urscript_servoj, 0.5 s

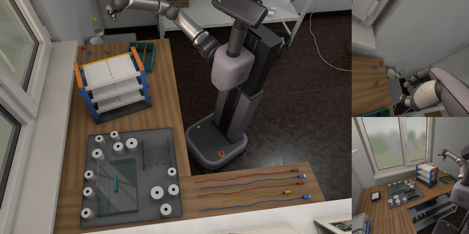R joints 157 69 44 71 -122 -100 63, 419 -584 360, -1 -14 -99, 14 -98 14, 15, tips 12 26 104, 19 53 105, 5 53 105, -8 33 55. Torso joints 704. Base. Camera 798 603 1207, -30 -45 -84, -83 56 0
servoj([2.7448, 1.2118, 0.7707, 1.2371, -2.1313, -1.7415, 1.0975])
rq_move(208)
set_thumb([0.012, 0.026, 0.104])
set_index([0.019, 0.053, 0.105])
set_middle([0.005, 0.053, 0.105])
set_ring([-0.008, 0.033, 0.055])
set_torso([0.704])
set_base([0.000, 0.000, 0.0000])

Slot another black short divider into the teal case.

servoj([2.7180, 0.9974, 0.8934, 1.3058, -1.9255, -1.8242, 1.1156])
set_ring([-0.008, 0.034, 0.055])
